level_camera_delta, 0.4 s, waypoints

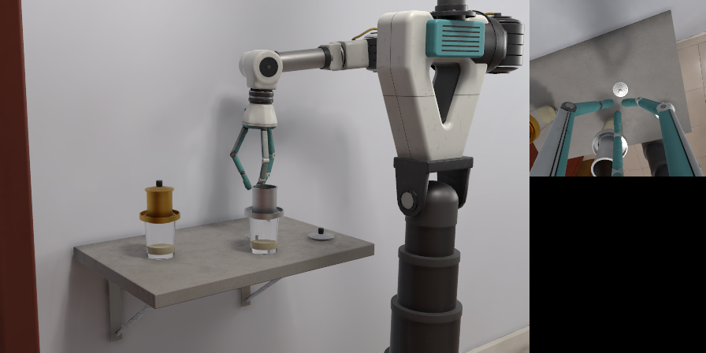R -20 316 1612, -5 100 0, 98 5 -16, 17, tips 0 -15 199, 13 8 199, -13 7 199. Camera 446, 0 18 98, 100 -1 0

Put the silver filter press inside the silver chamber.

R498573507499501494501t500500500i501500500m499500500
